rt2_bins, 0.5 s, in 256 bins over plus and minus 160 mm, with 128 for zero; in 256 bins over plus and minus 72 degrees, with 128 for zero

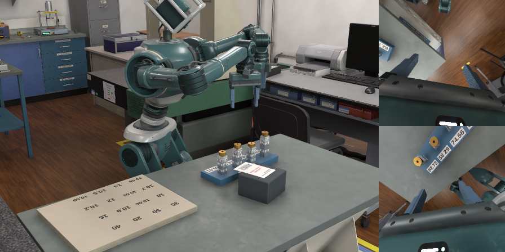R 400 -107 216, 0 0 -100, -84 -54 0, 80. L 381 169 210, 0 0 -100, 0 100 0, 110. Base. Camera 879 -1665 678, -39 86 -32, 91 41 -1

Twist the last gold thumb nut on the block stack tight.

0 122 130 129 128 128 128 69 128 128 128 128 128 128 0 128 128 128
